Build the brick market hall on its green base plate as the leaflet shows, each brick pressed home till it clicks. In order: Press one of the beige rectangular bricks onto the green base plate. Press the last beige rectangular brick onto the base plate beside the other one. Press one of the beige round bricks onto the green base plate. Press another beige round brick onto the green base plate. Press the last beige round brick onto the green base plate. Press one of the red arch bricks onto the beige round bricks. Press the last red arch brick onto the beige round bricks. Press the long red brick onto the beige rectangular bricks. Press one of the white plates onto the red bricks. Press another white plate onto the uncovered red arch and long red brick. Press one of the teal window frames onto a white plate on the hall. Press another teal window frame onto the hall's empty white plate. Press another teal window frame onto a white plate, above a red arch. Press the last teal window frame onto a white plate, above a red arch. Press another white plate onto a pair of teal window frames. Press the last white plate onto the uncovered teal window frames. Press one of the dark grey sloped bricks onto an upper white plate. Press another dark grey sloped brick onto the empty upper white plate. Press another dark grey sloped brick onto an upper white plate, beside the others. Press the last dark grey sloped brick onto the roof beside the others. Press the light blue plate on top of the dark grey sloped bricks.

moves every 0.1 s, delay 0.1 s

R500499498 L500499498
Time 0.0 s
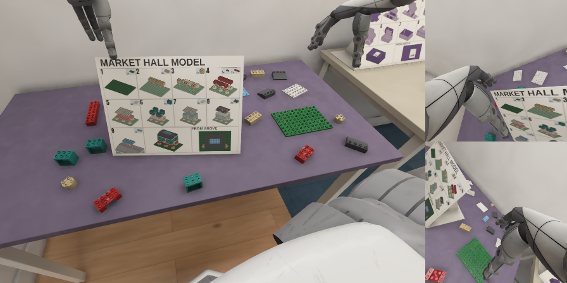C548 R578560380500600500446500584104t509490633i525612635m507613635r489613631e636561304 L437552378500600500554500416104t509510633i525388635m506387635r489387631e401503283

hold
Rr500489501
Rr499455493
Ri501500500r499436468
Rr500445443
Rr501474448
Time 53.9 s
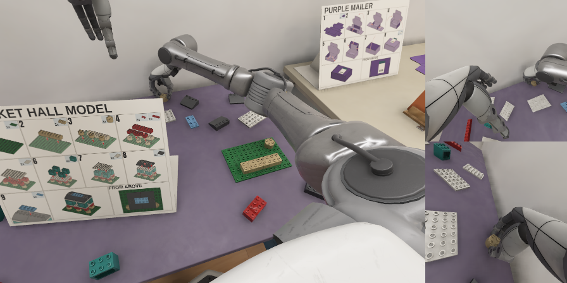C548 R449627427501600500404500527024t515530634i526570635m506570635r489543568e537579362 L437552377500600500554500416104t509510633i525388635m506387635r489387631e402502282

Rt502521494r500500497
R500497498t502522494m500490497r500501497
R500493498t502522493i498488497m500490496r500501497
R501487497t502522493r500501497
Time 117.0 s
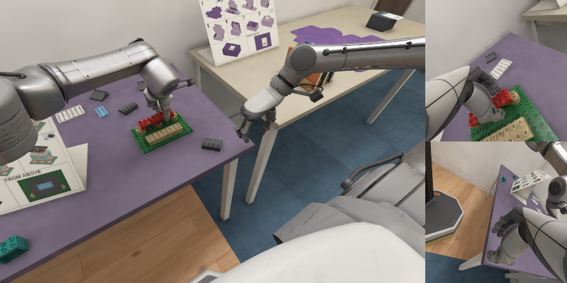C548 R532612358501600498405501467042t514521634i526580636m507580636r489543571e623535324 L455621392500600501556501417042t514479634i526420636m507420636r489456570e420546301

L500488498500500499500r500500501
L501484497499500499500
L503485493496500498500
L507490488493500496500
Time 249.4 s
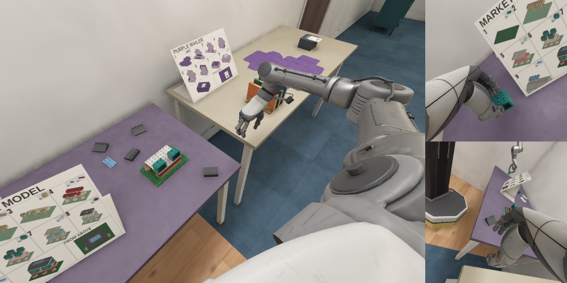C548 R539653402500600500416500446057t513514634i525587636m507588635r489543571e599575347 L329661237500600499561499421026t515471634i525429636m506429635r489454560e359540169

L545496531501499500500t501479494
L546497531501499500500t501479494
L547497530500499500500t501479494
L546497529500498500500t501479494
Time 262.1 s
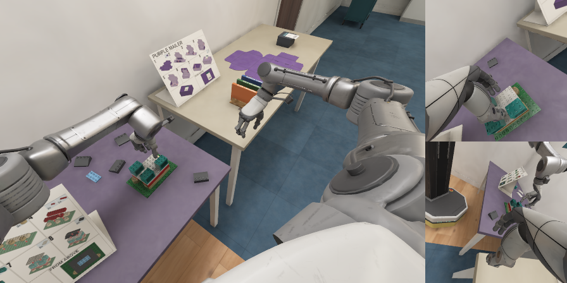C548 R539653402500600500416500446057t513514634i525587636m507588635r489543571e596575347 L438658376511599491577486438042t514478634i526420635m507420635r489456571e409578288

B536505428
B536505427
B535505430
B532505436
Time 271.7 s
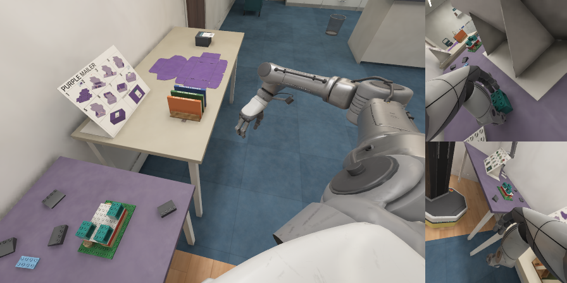C548 R539653402500600500416500446057t513514634i525587636m507588635r489543571e599575347 L322685182500600500440500420058t513486634i526412635m507412635r489456571e355572186

Lt501496500i500502500m500502500
Lt501493500i500505500m500505500
hold
Lt501495500i500505500m500505500
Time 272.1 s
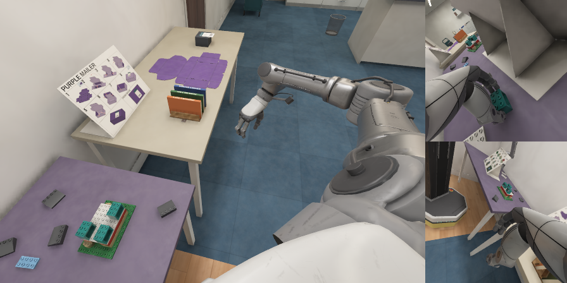C548 R539653402500600500416500446057t513514634i525587636m507588635r489543571e599575347 L322685182500600500440500420051t513482634i526415635m507415635r489456571e355572186

Lt501496500i500505500m500505500
Li500505500m500505500
Lt500495499i500502500m500502499
L501499500t502480496i499508499m499508498r500500498
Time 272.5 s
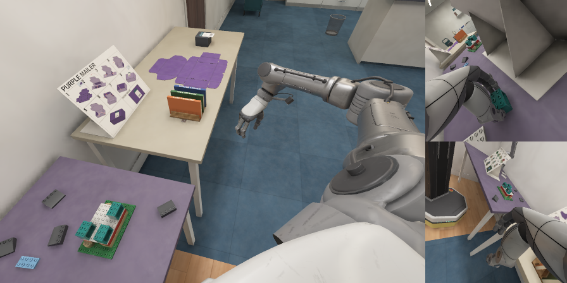C548 R539653402500600500416500446057t513514634i525587636m507588635r489543571e599575347 L322685182500600500440500420045t513480634i526419635m507419636r489456571e355572186

Lt503467490i498514497m499514495r500500497
Lt504464488i498517496m499517494r500500497
Lt504464488i498520495m500519494r500500497
Lt503465489r500500497
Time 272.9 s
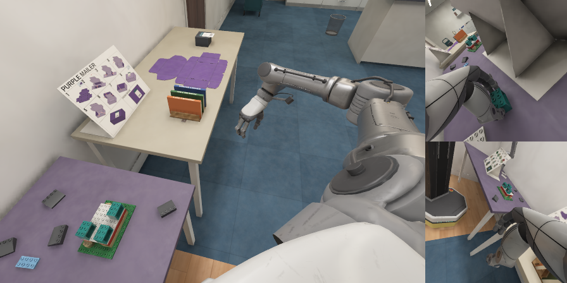C548 R539653402500600500416500446057t513514634i525587636m507588635r489543571e599575347 L322685182500600500440500420042t514477634i525419635m507419635r489456568e355572186

Lt503465488r500500497
L501496499t503464488m499519494r500499497
L501493500t503464488r500499497
L501488502t503464488r500499497
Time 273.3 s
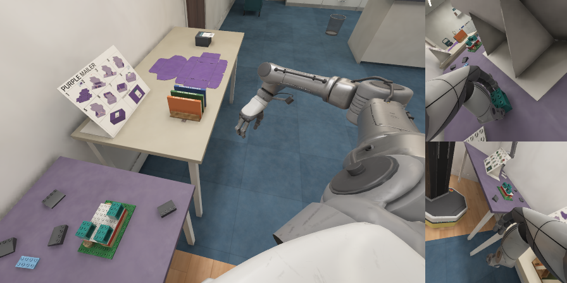C548 R539653402500600500416500446057t513514634i525587636m507588635r489543571e599575347 L322684182500600500440500420041t514477634i526420635m507420635r489456564e355571185

L502483505t503464488r500499497
L503480514500498500500t503464488
L506481525500497500500t503464488r500499498
L508485537500497500500t503464488r500499499
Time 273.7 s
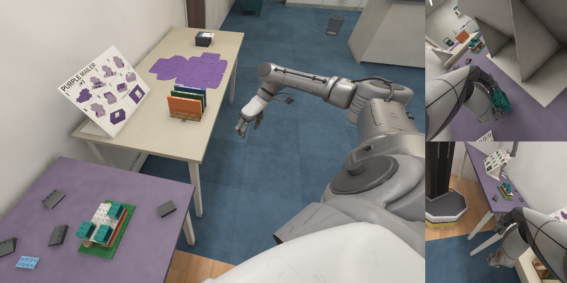C548 R539653402500600500416500446057t513514634i525587636m507588635r489543571e599575347 L323677187500600500441500419041t514477634i526420635m507420635r489454561e353562185

L510489545500497500500t503464488
L510491550500496500500t503464488
L511492552500496499500t503464488
L511492552500496499500t503464488
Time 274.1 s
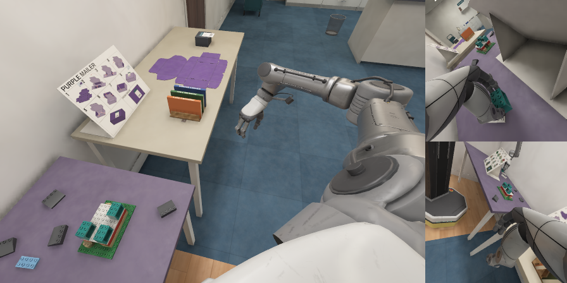C548 R539653402500600500416500446057t513514634i525587636m507588635r489543571e599575347 L326673206500600499446499416041t514477634i526420635m507420635r489454560e352550189

L511492552501496500500t503464488
L511492552501497500500t503464488
L511492552500497500500t503464488
L511492552500496500500t503464488e498492528
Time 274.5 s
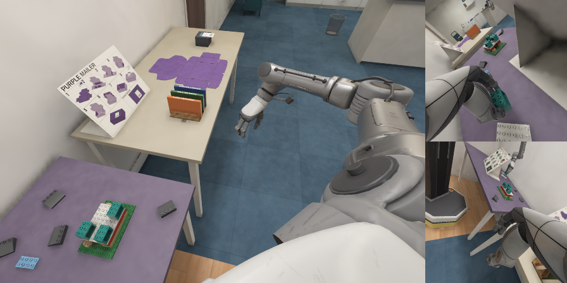C548 R539653402500600500416500446057t513514634i525587636m507588635r489543571e599575347 L331670229500600500450500413041t514477634i526420635m507420635r489454560e350544198

L511493551501496500500t503464488e499494529
L511493552501496500500t503464488
L512492551500496500500t503464488
L515492549500496500500t503464488
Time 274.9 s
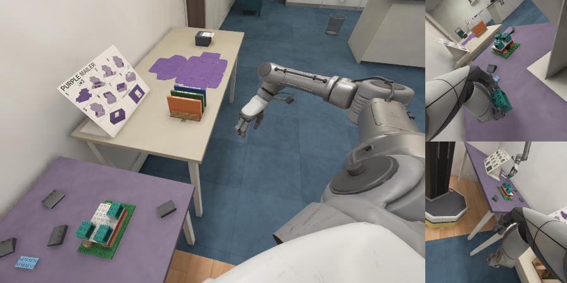C548 R539653402500600500416500446057t513514634i525587636m507588635r489543571e599575347 L335667252500600499456500410041t514477634i526420635m507420635r489454560e350540209

L520493546501496500500t503464488
L526493543501496500500t503464488
L531492541500497500500t503464488
L535492539500497500500t502464488
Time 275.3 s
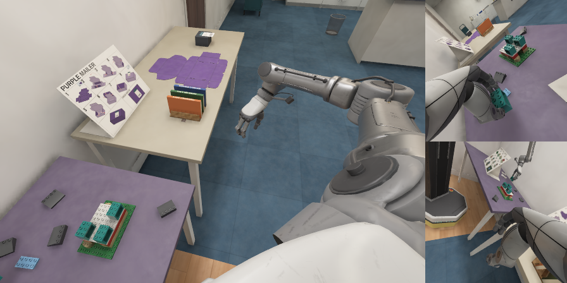C548 R539653402500600500416500446057t513514634i525587636m507588635r489543571e599575347 L344664272501600499461500408041t514477634i526420635m507420635r489454560e351536220

L538492537501496500500t502464488
L538493536501496500500t502464488
L538493536501496500500t502464488
L538493536500496500500t502464488
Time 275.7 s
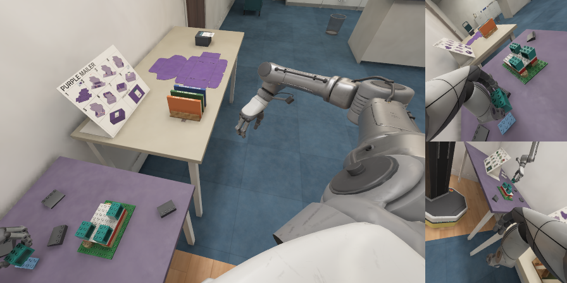C548 R539653402500600500416500446057t513514634i525587636m507588635r489543571e599575347 L360661288500600500466500406041t514477634i526420635m507420635r489454560e353533230

L538492537500497500500t502464488
L538492537501497500500t502464488
L538493536501496500500t502464488
L537493536501496500500t502464488
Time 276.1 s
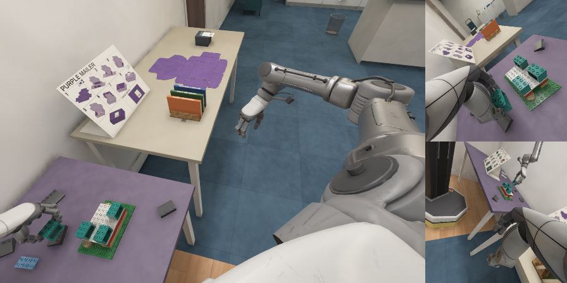C548 R539653401500600500416500446057t513514634i525587636m507588635r489543571e599575346 L376659304500600500471500404041t514477634i526420635m507420635r489454560e356532240

L538493536500496500500t502464488
L535494534500496500500t502464488
L531497530501497500500t502464488
L523501522501497500500t502464488
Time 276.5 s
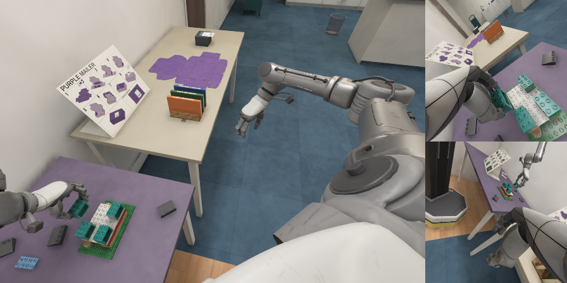C548 R539653401500600500416500446057t513514634i525587636m507588635r489543571e599575346 L392656320500600499477499403041t514477634i526420635m507420635r489454560e362533253

L516504514501497500500t502464488
L508504506501498500500t502464488
L502504501t502464488
Lt502464488
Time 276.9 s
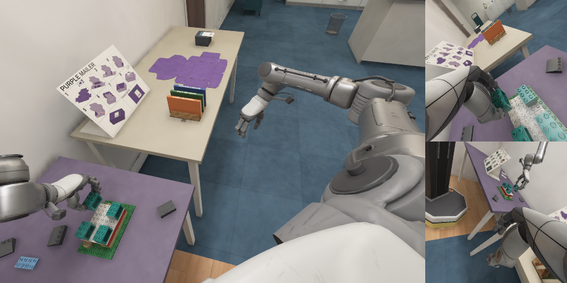C548 R539653401500600500416500446057t513514634i525587636m507588635r489543571e599575346 L398658326500600499481499402041t514477634i526420635m507420635r489454560e364537258

Lt502464488
Lt502464488
Lt502464488
Lt502464488
Lt502464488
Lt502464488
Lt502464488
Lt502464488
Lt502464488
L499500498t501464488
L499500497t501464488
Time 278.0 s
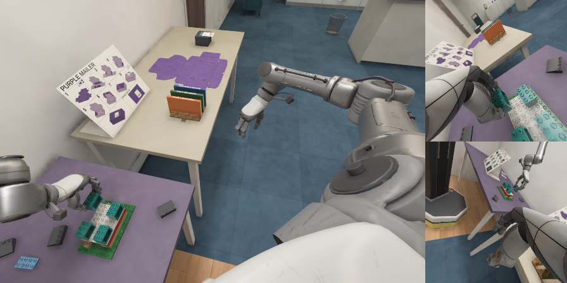C548 R539653401500600500416500446057t513514634i525587636m507588635r489543571e599575346 L398658326500600500481500402041t514477634i526420635m507420635r489454560e364538258

Lt501464488
Lt501464488
Lt501464488
Lt501464488
L500501498500499499500t501464488
L499504498t501464488
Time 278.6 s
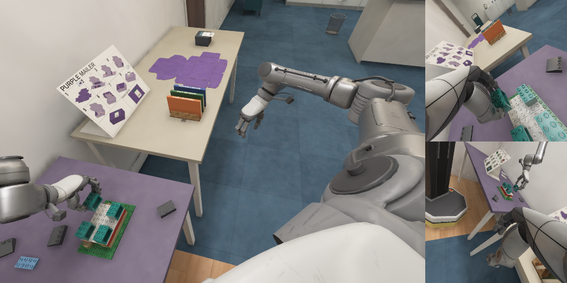C548 R539653401500600500416500446057t513514634i525587636m507588635r489543571e599575346 L398659326500600500481500402041t514477634i526420635m507420635r489454560e364538258

L498509498500499499500t501464488
L498514498t501464488
L499517498t501464488
L500518499501500499500t501464488
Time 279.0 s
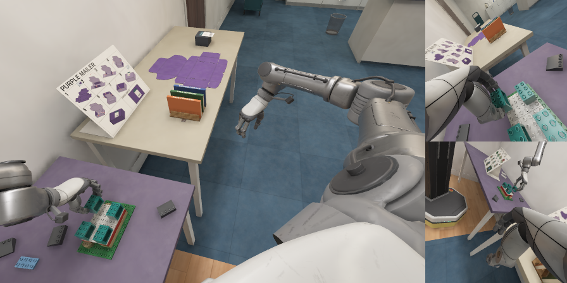C548 R539653401500600500416500446057t513514634i525587636m507588635r489543571e599575346 L397663325501600499482500402041t514477634i526420635m507420635r489454560e364542258

L500516499t501464488
L499513498t501464488
L500508498t501464488
L500504499t501464488
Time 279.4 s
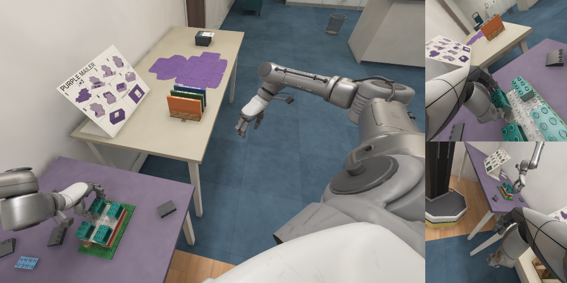C548 R539653401500600500416500446057t513514634i525587636m507588635r489543571e599575346 L397670325502600500482500402041t514477634i526420635m507420635r489454560e363549258

L500502499t501464488
Lt501464488
Lt501464488
Lt501464488
Lt501464488
Lt501464488
Lt501464488
Lt501464488
Lt501464488
L500501498t501464488m499518495
L500502498t500464488
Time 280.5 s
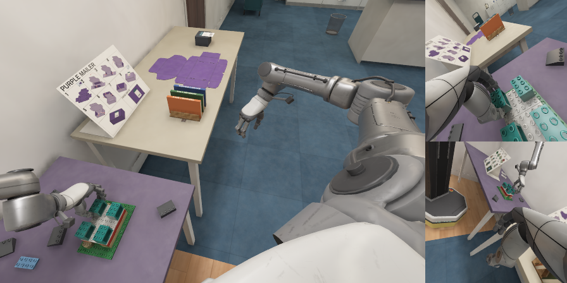C548 R539653401500600500416500446057t513514634i525587636m507588635r489543571e599575346 L397671326502600500482501402041t514477634i526420635m507420635r489454560e363551257

L500505498t500464488
L500507498t500464488
L500510498t500464488
L500513498t500464488e501514500
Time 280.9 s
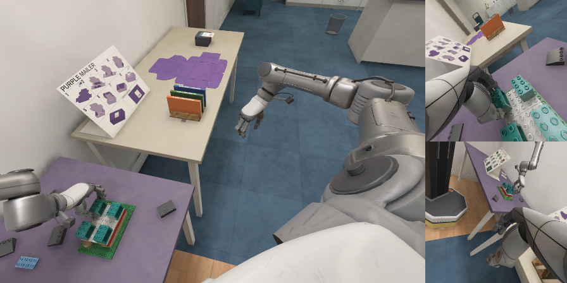C548 R539653402500600500416500446057t513514634i525587636m507588635r489543571e598575347 L397672326502600501482501402041t514477634i526420635m507420635r489454560e363551258

L500512498t504464488m499518494e501513500
L500513497t504463488i498518496e502514501
Lt504463488e503512503
L499513497t504463488
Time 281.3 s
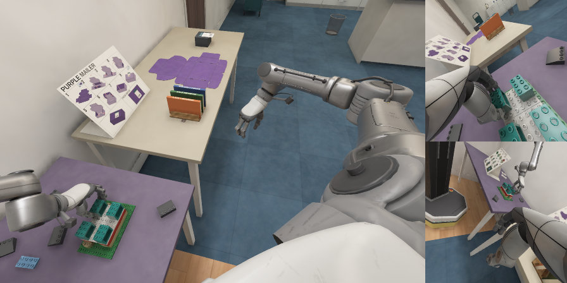C548 R539653402500600500416499446057t513514634i525587636m507588635r489543571e598576347 L396673327502600501482501402041t514478634i525421635m506421634r489454560e363554258

Lt504463488
Lt504463488
Lt504463488
Lt504463488
Lt504463488
Lt504463488
Lt504463488
L500511497t504462488
L500507497t504461488
L499504497t504461487i498518496m500517495
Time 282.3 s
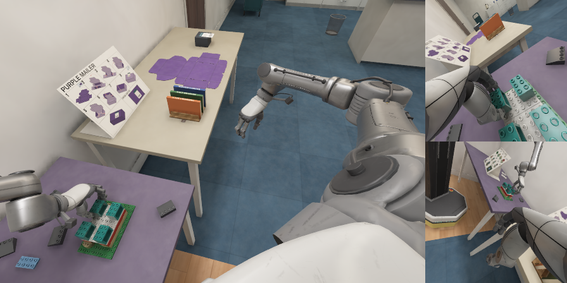C548 R539653402500600500416500446057t513514634i525587636m507588635r489543571e597576347 L396673327502600501482501402041t514478633i525421635m506421634r489454560e363554258

L499501497t504461487
L500500497t502480496i499509499m500509498
Lt500501500i500501500m499501500
Li500500499m499500500
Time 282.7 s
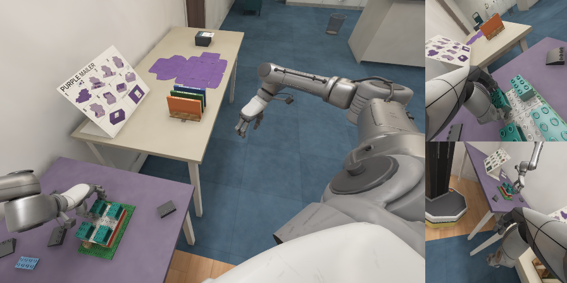C548 R539653401500600500416500446057t513514634i525587636m507588635r489543571e598575346 L397672326502600500482501402042t514478634i525420635m507421635r489454560e363553257

Lt500501500i500500499
Li500499500m500499500
Lt500501500
Lt499504500i500495501m500495500
Lt499508500i500492501m500492500r500502505
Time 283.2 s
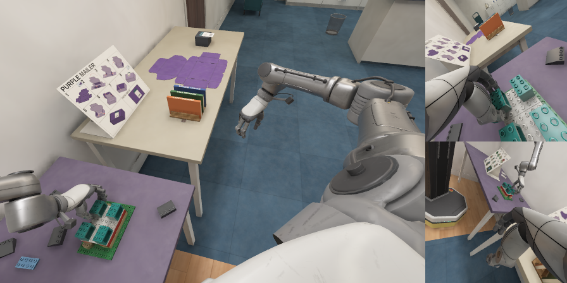C548 R539653401500600500416500446057t513514634i525587636m507588635r489543571e599575346 L397673325502600500482501402047t513481634i525418635m506418635r489454560e363553257

Lt499505500i500493500r500501506
Li500497500m500497500r500501506
Lt500499500i500501499m500501500r500501506
Li500501500r500501505
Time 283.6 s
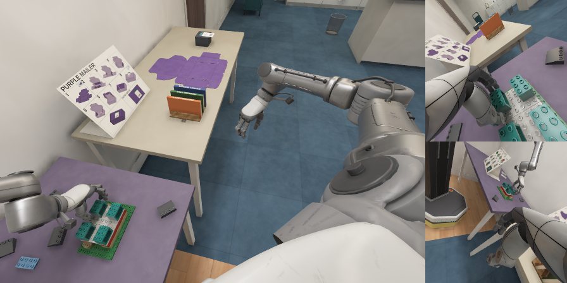C548 R539653401500600500416500446057t513514634i525587636m507588635r489543571e599575346 L397673325502600500482501402060t512487634i525411635m506411635r489455566e363553257

L500497498i500501500r500501504
L500492498
L500484499
L500475499
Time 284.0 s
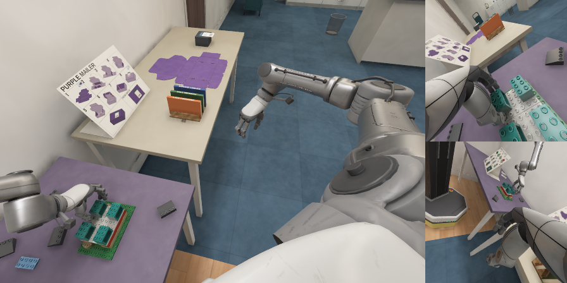C548 R539653401500600500416500446057t513514634i525587636m507588635r489543571e599575346 L397671325502600500482501402057t513486634i525412635m506413635r489456571e363552256

L499474499
L500481498
L500489498
hold
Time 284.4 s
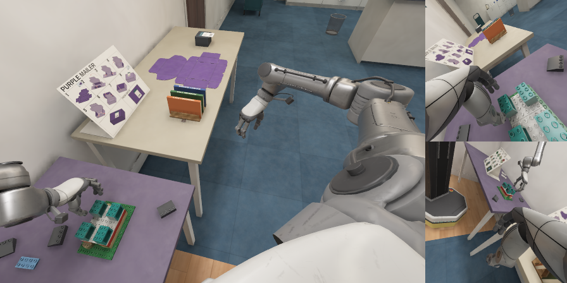C548 R539653401500600500416500446057t513514634i525587636m507588635r489543571e599575346 L397662326502600500482501402057t513486634i525412635m506413635r489456571e362543256

hold
hold
hold
Le500503500
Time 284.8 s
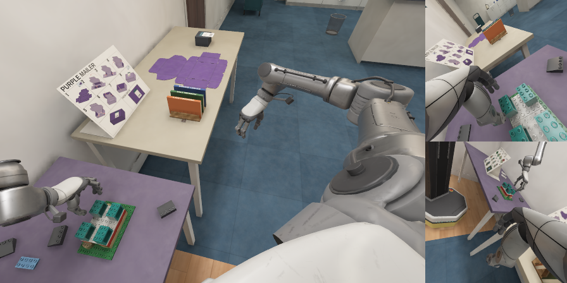C548 R539653401500600500416500446057t513514634i525587636m507588635r489543571e599575346 L397661325502600500482501402057t513486634i525412635m506413635r489456571e363542256

Le497510496
Le493515489
L500499499500500500500e492517486
Le493521485
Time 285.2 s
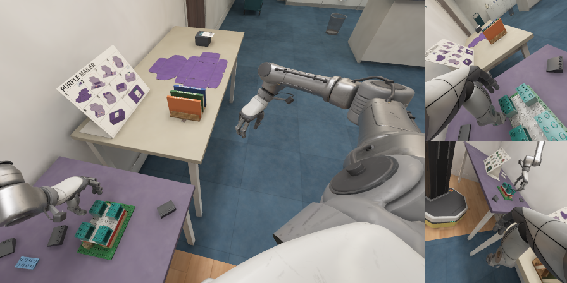C548 R539653401500600500416500446057t513514634i525587636m507588635r489543571e599575346 L397661325502600500482500402057t513486634i525412635m506413635r489456571e361545253

Le492525481
Le492527478
Le494528479
hold
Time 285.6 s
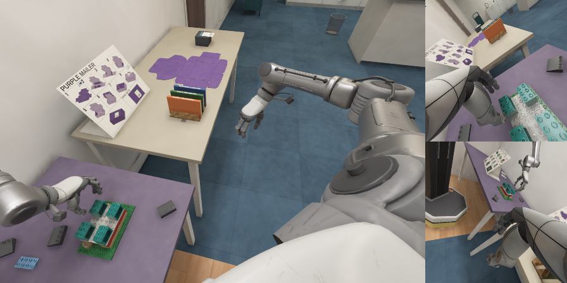C548 R539653401500600500416500446057t513514634i525587636m507588635r489543571e599575346 L397661326501600499482500402057t513486634i525412635m506413635r489456571e357555244

hold
L501499499
hold
hold
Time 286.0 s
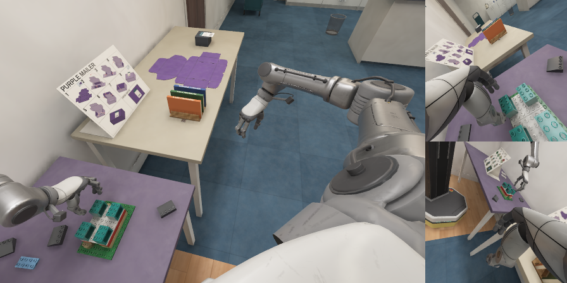C548 R539653401500600500416500446057t513514634i525587636m507588635r489543571e599575346 L397661326502600500482500402057t513486634i525412635m506413635r489456571e356559241

Lt500501500i500499500
Lt499506501i498493501m500511497
Lt498514501i495485501m499531478
Lt497520500i494479500m500538458
Lt497518498i493486499m501527453
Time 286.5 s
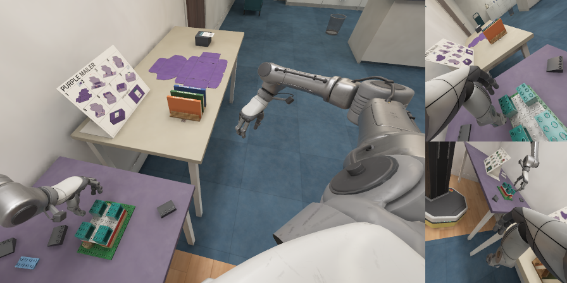C548 R539653401500600500416500446057t513514634i525587636m507588635r489543571e599575346 L397661326502600500482500402060t512492635i524405636m506426630r489456571e356559241

Li495490498m501511468
Lm501501487
Lm500500495
hold
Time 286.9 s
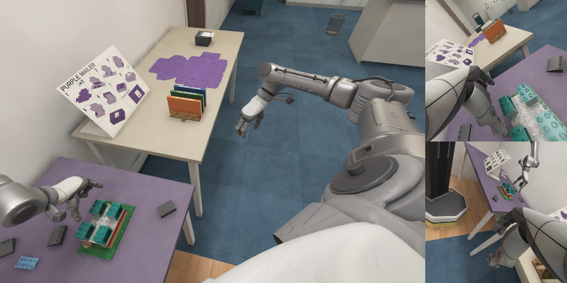C548 R539653401500600500416500446057t513514634i525587636m507588635r489543571e599575346 L397661326502600500482500402072t509509633i516389635m507453583r489456571e356559240

L500498498
L500496498
L497493494500498500500
L492491488500495500500
